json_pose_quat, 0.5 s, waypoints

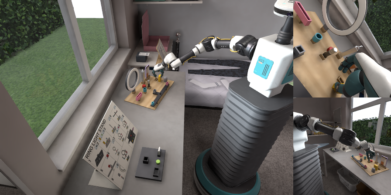R 331 -711 118, -14 -19 -97, 81 -59 0, 33, tips 15 23 124, 24 71 126, 6 71 125, -10 40 66, -21 39 59. Base. Camera 988 531 1002, -31 -72 -63, -90 42 -4
{"arm": {"position": [0.331, -0.711, 0.118], "rotation": [0.051, 0.884, 0.452, -0.106], "gripper": 0.033, "thumb": [0.015, 0.023, 0.124], "index": [0.024, 0.071, 0.126], "middle": [0.006, 0.071, 0.125], "ring": [-0.010, 0.040, 0.066], "little": [-0.021, 0.039, 0.059]}, "base": [0.000, 0.000, 0.000]}

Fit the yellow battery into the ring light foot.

{"arm": {"position": [0.285, -0.774, 0.101], "rotation": [0.049, 0.919, 0.374, -0.118], "gripper": 0.034, "middle": [0.006, 0.072, 0.125], "ring": [-0.010, 0.040, 0.067], "little": [-0.020, 0.039, 0.059]}}
